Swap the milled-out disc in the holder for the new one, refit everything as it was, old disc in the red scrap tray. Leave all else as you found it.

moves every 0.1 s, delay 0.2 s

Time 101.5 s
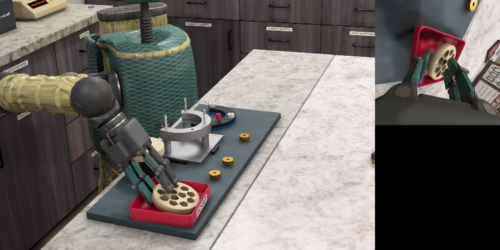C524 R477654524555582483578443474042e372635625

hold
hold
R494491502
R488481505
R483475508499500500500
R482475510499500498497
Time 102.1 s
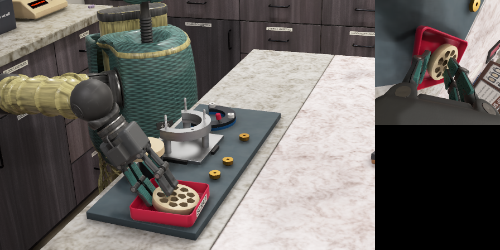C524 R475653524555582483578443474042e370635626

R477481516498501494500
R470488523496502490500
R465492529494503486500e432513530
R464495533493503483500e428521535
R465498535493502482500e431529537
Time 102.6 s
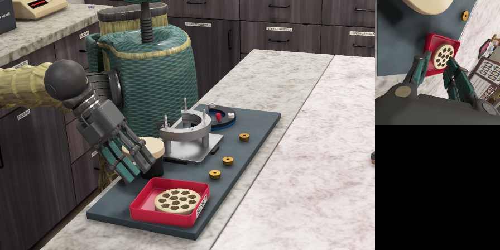C524 R464644531561576479572436475039e354635632

R467500536493502480500
R471502538492502479500
R482507542490502478500
R495510544489501476500
R508515544489500475500
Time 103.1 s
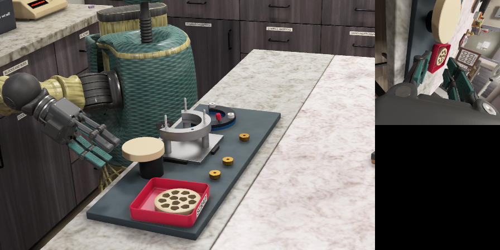C524 R443643551583544465540410483039e312656655

R513516540489499477500
R512512529492499483500
R508508518495500489500
R505504510
R503501504499499498500
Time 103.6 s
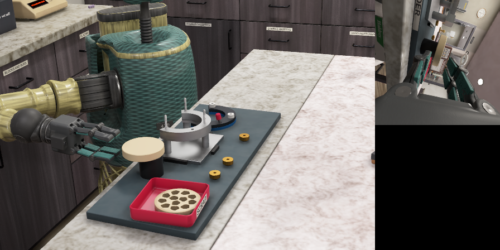C524 R445650570592505461505400498039e300670666

hold
hold
R501500501
hold
hold
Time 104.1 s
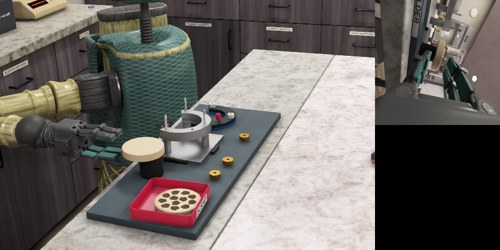C524 R446651572592500461500400500039e299673666

R502500500
R507500498
R513500496
R516500494
R514499494
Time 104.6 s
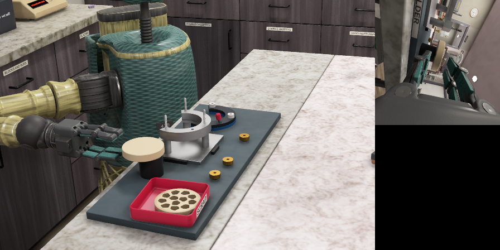C524 R447651572592500461500400500039e300673665

R512499495
R510499496
R506500498
hold
R501499500
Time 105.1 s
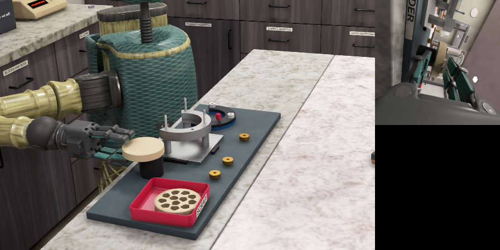C524 R455651569592500461500400500039e305671660

R501499500
hold
hold
R500500501500500500461
hold
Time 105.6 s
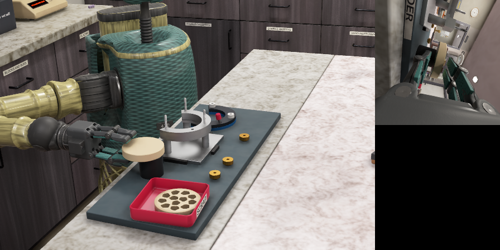C524 R455651569592500461500400500039e305671660

R501499500
R501499500
hold
hold
R501493501
R501482500
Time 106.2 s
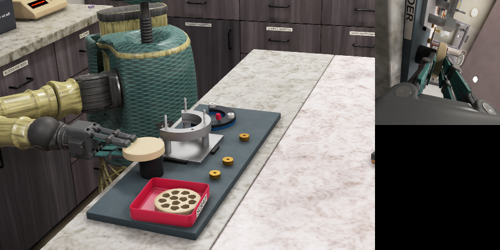C524 R455651569592500461500400500017e305671660

R501470501
R503459504
R508459511
R516466520
R522479528e503479502
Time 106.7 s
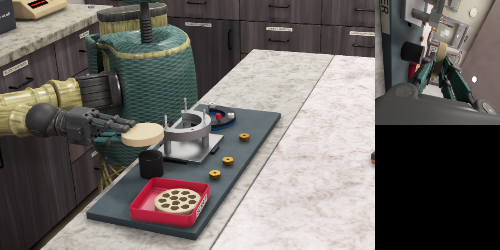C524 R456639570592500461500400500017e306665659

R524491531e502487501
R524498531e502488501
R522499529e503487501
R521499527e504490499
R520501525e504496496
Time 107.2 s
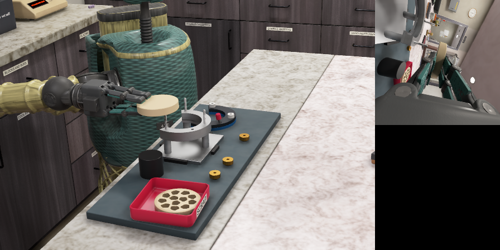C524 R467630585592500461500400500017e308653660

R520511525502500504500e505499494
R519520525504500508500
R514522518504499509500
R507519508504499508500
R502514502503500505500
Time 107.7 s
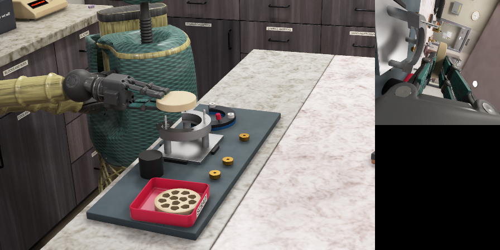C524 R475634598592506461506400497017e310651658

R500506500501500502500
R500501500500500501500
hold
hold
hold
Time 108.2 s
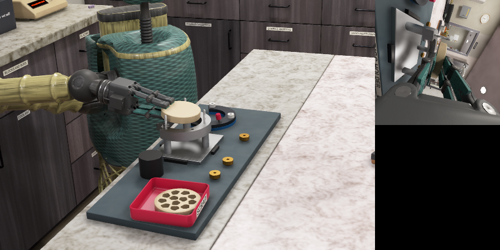C524 R477640600591515462514401494017e311649658

hold
R501503501
R502507501
R503507500
R504505499
R503507499499500498500
R500510500498500496500
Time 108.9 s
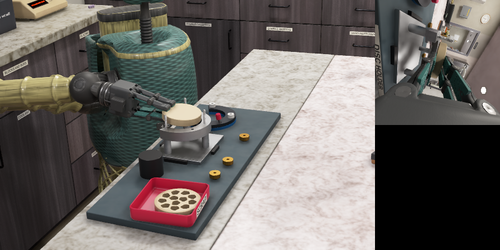C524 R477642600591515461514401494017e311649658

R500510500
hold
hold
hold
R501505500498500496500
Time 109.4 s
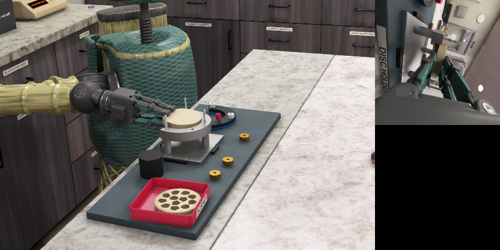C524 R478646600592511461510401496017e310653657

R500511501496500493500
R500511501497500493500e497527496
R500506500498500495500e498516498
R501502501
hold
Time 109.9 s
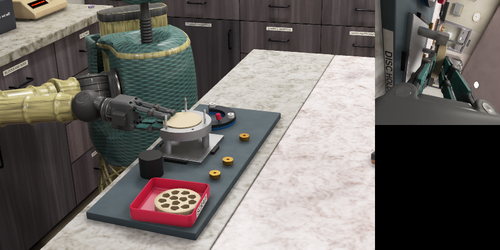C524 R477649600592503461503400499017e310662656

hold
hold
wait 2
R500500501500500500518
hold
hold
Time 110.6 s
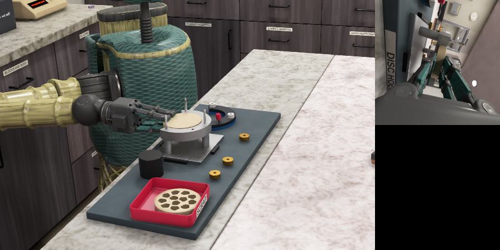C524 R477650600592501461501400499018e309663655

hold
R496499502
R487499507
R481499513501500501500
R481498517502500504500e484493523
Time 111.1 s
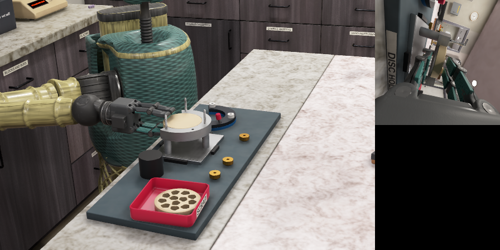C524 R477650601592501461501400499036e309663656

R491495521504500508518e490488516
R504493524506500512500e501478505
R512493526507499516500e509469498
R517492530509499519500e516463492
R521489536511500522500e525454487
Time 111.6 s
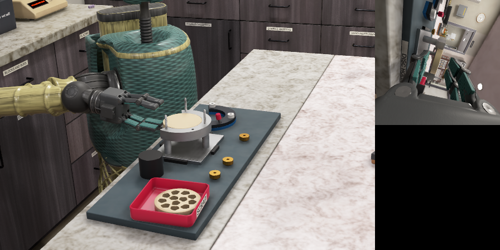C524 R471647611591516461515401493054e304654664

R525490536512500525500
R528491531512500526500
R531495523512500526500
R534498515512500525500
R536501507512500524500
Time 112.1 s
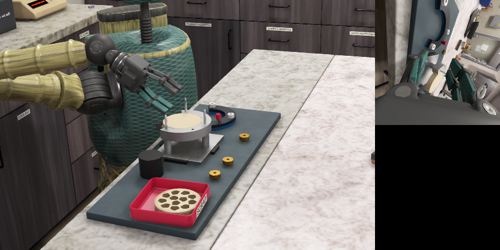C524 R480643628576556467551417478054e318632658

R537503501511500524500
R538505497511500524500
R539505496511500523500
R539505496511500523500
R538505497511500523500
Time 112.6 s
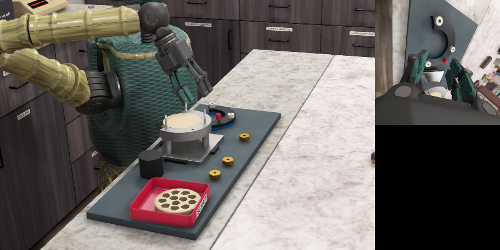C524 R501644632537591484584460464054e364602648

R534506498509500521500
R524507498506500515500
R513507499503500508500
R504505499501500503500
R501502500
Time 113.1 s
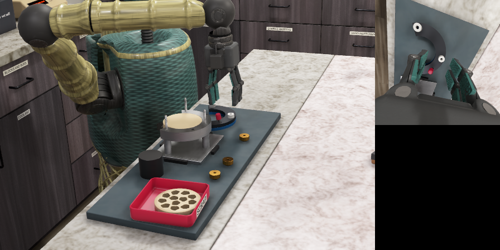C524 R518647632503600499592497461054e396596645

R500500501500500500500
hold
R500500500
hold
hold
R500509500
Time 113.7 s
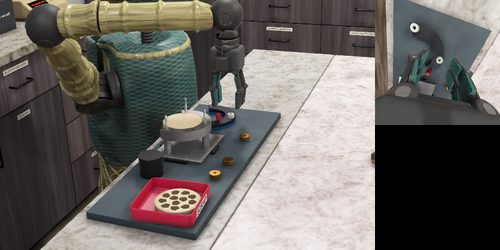C524 R519648631500600500592500461054e399596645

R500519500
R500524500
R500523500
R500518501
R500511500
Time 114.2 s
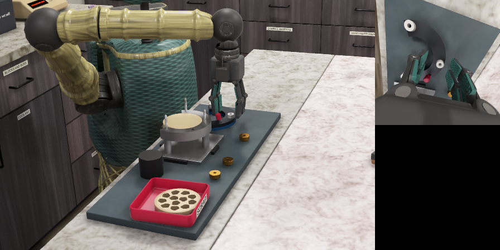C524 R519657631500600500592500461054e399598643

R500505500
hold
hold
R501500500500500500460
R501500500500500500460
R500500501500500500460
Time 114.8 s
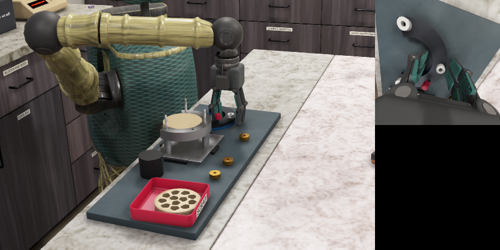C524 R519661631500600500592500461054e399600641

R500500501500500500465
R500499500
R500493500
R500485500
R500476501
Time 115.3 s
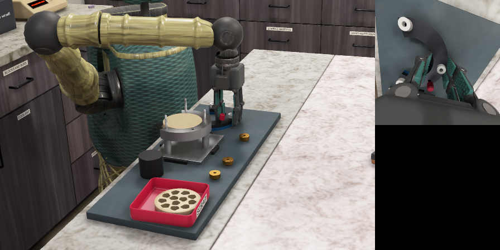C524 R519661631500600500592500461035e399600642

R501469501
R501465500
R500465500
R500464500
R500464500
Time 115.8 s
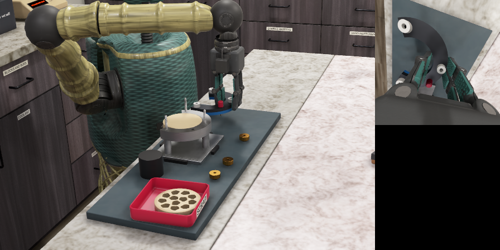C524 R519648631500600500592500461035e399596644

R498465497
R496468491
R491477482
R487488474
R484496469
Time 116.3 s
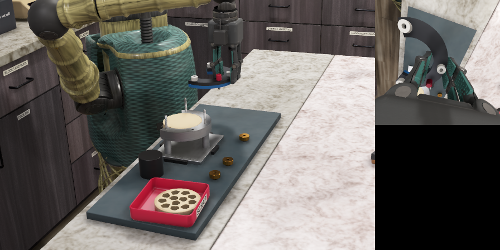C524 R518627628500600500592500461035e400592649

R484499468
R484499469
R484500469
R484500468
R484500468
